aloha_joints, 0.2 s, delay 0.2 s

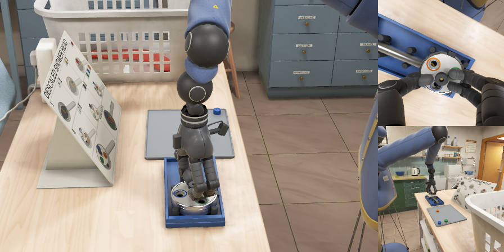R joints 116 5 -109 118 -63 15 74, 552 143 62, 1 0 -100, -61 80 -1, 29, tips 0 -27 158, 15 25 160, -15 25 160. Torso joints 611. Base. Camera 291 1280 881, 20 -85 -49, -97 -23 0
[2.029, 0.088, -1.910, 2.054, -1.107, 0.264, 1.300, 0.19, 0.000, -0.027, 0.158, 0.015, 0.025, 0.160, -0.015, 0.025, 0.160, 0.611, 0.000, 0.000, 0.000]

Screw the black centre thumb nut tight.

[2.086, 0.065, -1.969, 2.059, -1.026, 0.279, 0.530, 0.19, 0.000, -0.027, 0.158, 0.015, 0.025, 0.160, -0.015, 0.025, 0.160, 0.611, 0.000, 0.000, 0.000]
